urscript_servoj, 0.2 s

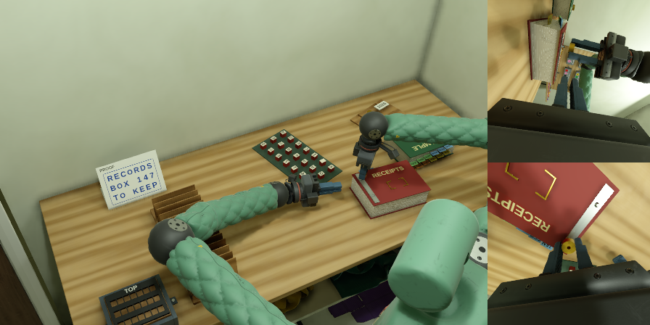R joints 97 86 -94 128 -88 92 -161, 549 -474 106, 0 0 -100, -40 92 0, 24. L joints 95 6 -116 94 33 45 -38, 569 -362 103, -56 -83 0, 1 0 100, 7. Torso joints 544. Base. Camera -101 680 1388, 52 -49 -70, -68 -73 -1
servoj([1.6949, 1.4928, -1.6379, 2.2384, -1.5387, 1.6088, -2.8095]) # right
rq_move(199) # right
servoj([1.6533, 0.1001, -2.0204, 1.6369, 0.5687, 0.7769, -0.6643]) # left
rq_move(240) # left
set_torso([0.544])
set_base([0.000, 0.000, 0.0000])

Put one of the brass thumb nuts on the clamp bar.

servoj([1.6774, 1.4939, -1.6450, 2.2416, -1.5549, 1.5896, -2.8078]) # right
rq_move(255) # right
rq_move(236) # left
set_base([0.000, 0.000, 0.0001])
